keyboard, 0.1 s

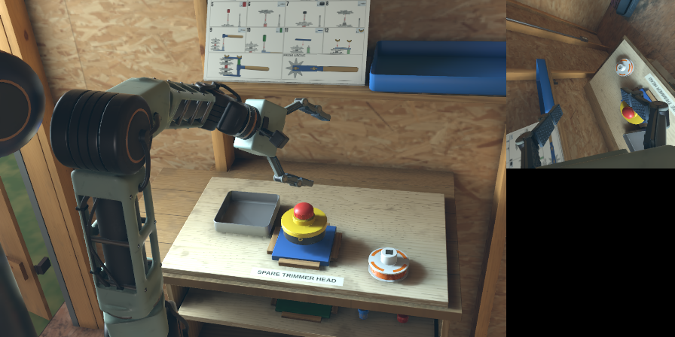R 82 580 1003, 70 59 39, -32 76 -57, 126. Camera 940, -4 52 85, 100 8 0

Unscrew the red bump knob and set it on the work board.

> a6 f8 w21 i7 e7 j7 x6
